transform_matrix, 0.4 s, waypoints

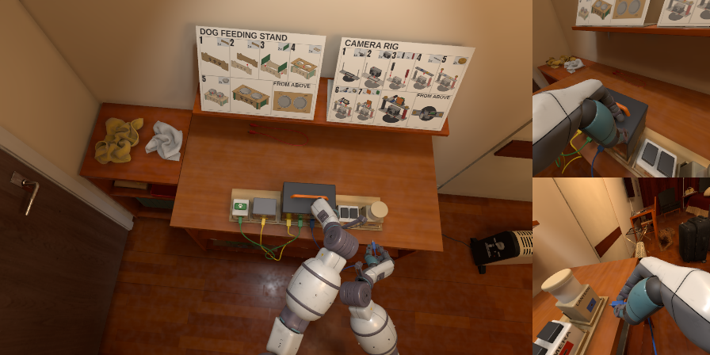R 893 -287 822, 76 -19 -62, -24 -97 0, 0, tips 21 41 153, 24 68 155, 9 56 79. L 1059 -123 926, 27 -40 -88, -83 -56 0, 7, tips 21 -39 153, 23 -78 155, 9 -54 93. Base. Camera 727 194 2181, 37 -8 -93, -19 -98 1
right matrix: 0.603 -0.244 0.760 0.893 -0.152 -0.970 -0.191 -0.287 0.783 0.000 -0.621 0.822; gripper: 0.000; thumb: 0.021 0.041 0.153; index: 0.024 0.068 0.155; middle: 0.009 0.056 0.079
left matrix: 0.494 -0.828 0.265 1.059 -0.727 -0.561 -0.396 -0.123 0.476 0.003 -0.879 0.926; gripper: 0.007; thumb: 0.021 -0.039 0.153; index: 0.023 -0.078 0.155; middle: 0.009 -0.054 0.093
base: 0.000 0.000 0.000

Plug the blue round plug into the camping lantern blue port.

right matrix: 0.582 -0.286 0.761 0.911 -0.175 -0.958 -0.227 -0.292 0.794 -0.001 -0.607 0.815; gripper: 0.001; thumb: 0.023 0.053 0.149; index: 0.026 0.055 0.150; middle: 0.009 0.055 0.079
left matrix: 0.495 -0.826 0.269 1.060 -0.729 -0.563 -0.389 -0.125 0.473 -0.004 -0.881 0.916; gripper: 0.013; thumb: 0.018 -0.034 0.154; middle: 0.009 -0.054 0.092
